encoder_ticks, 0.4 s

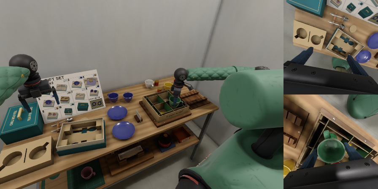R joints 94 66 -94 127 -89 88 21, 611 -301 113, 0 0 -100, -64 77 0, 83. L joints 119 66 -107 101 -77 97 -146, 735 474 295, 0 0 -100, 0 -100 0, 110. Torso joints 573. Base. Camera 46 355 755, 68 -43 -59, -52 -85 2
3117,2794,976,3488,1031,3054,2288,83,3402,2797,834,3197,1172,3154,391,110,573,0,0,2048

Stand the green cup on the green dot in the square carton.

3090,2792,946,3486,989,3016,2295,74,3399,2798,838,3197,1172,3156,391,110,572,0,0,2048
